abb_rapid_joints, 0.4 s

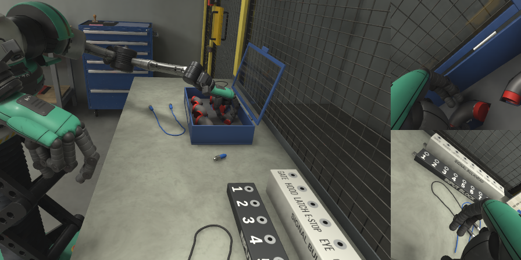R joints 52 96 -31 129 86 -64 27, 434 -312 194, 0 0 -100, 98 19 0, 38, tips 16 20 124, 23 74 125, 6 73 125, -10 40 66, -21 39 60. L joints 62 48 -56 83 23 -67 56, 667 355 40, 16 19 -97, -91 -36 -22, 32, tips 15 -24 124, 24 -71 125, 6 -71 126, -10 -40 63, -21 -40 57. Torso joints 241. Base. Camera 684 -641 462, -12 89 -45, 99 16 5
T_ROB_R: MoveAbsJ [52.1,96.0,-31.2,128.7,85.7,-64.2,27.5], vmax, fine, tool0;
T_ROB_R: g_MoveTo 38.2;
T_ROB_R: Set_thumb [15.5,20.4,124.4];
T_ROB_R: Set_index [23.5,73.9,125.0];
T_ROB_R: Set_middle [6.0,73.5,125.4];
T_ROB_R: Set_ring [-9.7,40.2,65.8];
T_ROB_R: Set_little [-21.0,38.8,59.8];
T_ROB_L: MoveAbsJ [62.2,48.0,-55.8,83.2,23.0,-66.9,55.8], vmax, fine, tool0;
T_ROB_L: g_MoveTo 31.8;
T_ROB_L: Set_thumb [15.2,-24.1,124.2];
T_ROB_L: Set_index [24.0,-71.1,125.4];
T_ROB_L: Set_middle [5.8,-70.8,125.5];
T_ROB_L: Set_ring [-10.1,-40.3,62.8];
T_ROB_L: Set_little [-21.5,-39.5,56.8];
Set_torso [241.2];
Set_base [0.0,0.0,0.0];

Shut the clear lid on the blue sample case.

T_ROB_R: MoveAbsJ [52.2,99.7,-32.6,128.5,87.5,-61.5,26.7], vmax, fine, tool0;
T_ROB_R: g_MoveTo 38.5;
T_ROB_R: Set_thumb [15.2,20.2,124.4];
T_ROB_R: Set_index [23.4,73.8,125.0];
T_ROB_R: Set_middle [6.8,73.6,125.4];
T_ROB_R: Set_ring [-9.8,40.4,65.4];
T_ROB_R: Set_little [-20.8,38.7,59.8];
T_ROB_L: MoveAbsJ [67.0,49.6,-53.1,87.3,26.5,-73.6,52.2], vmax, fine, tool0;
T_ROB_L: g_MoveTo 32.9;
T_ROB_L: Set_thumb [15.1,-22.1,124.7];
T_ROB_L: Set_index [24.0,-70.6,125.3];
T_ROB_L: Set_middle [5.8,-71.1,125.5];
T_ROB_L: Set_ring [-10.1,-40.9,65.2];
T_ROB_L: Set_little [-21.1,-39.5,58.7];
Set_base [-0.1,-0.2,0.0];
